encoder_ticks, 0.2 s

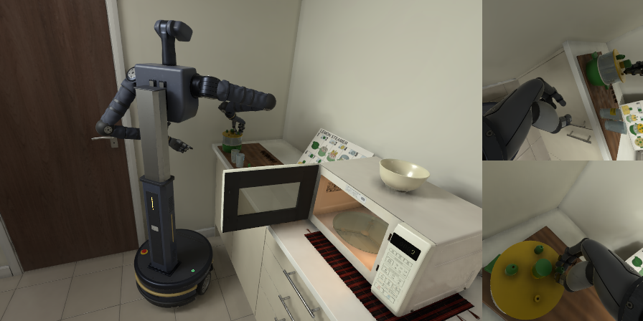R joints 71 55 -103 128 26 -94 118, 448 -248 155, 7 -3 -100, 81 -58 8, 8, tips 16 34 124, 24 58 125, 6 58 125, -10 43 56, -22 42 51. L joints -40 18 -19 118 61 -31 39, 239 9 62, -1 -98 -18, -84 -9 53, 10, tips 15 -30 124, 15 -64 125, 6 -44 74, -10 -40 66, -22 -39 59. Torso joints 906. Base. Camera -1109 -837 701, 86 30 -41, 36 -93 6
2859,2669,881,3510,2344,980,3389,8,16,34,124,24,58,125,6,58,125,-10,43,56,-22,42,51,1594,2253,1830,3389,2746,1701,2491,10,15,-30,124,15,-64,125,6,-44,74,-10,-40,66,-22,-39,59,906,0,0,2048

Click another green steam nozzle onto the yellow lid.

2850,2666,877,3499,2337,991,3391,0,17,49,118,22,50,122,6,49,121,-10,43,56,-22,42,51,1596,2252,1830,3389,2744,1698,2495,10,15,-29,125,15,-64,125,6,-44,74,-10,-40,65,-21,-38,59,905,0,0,2048
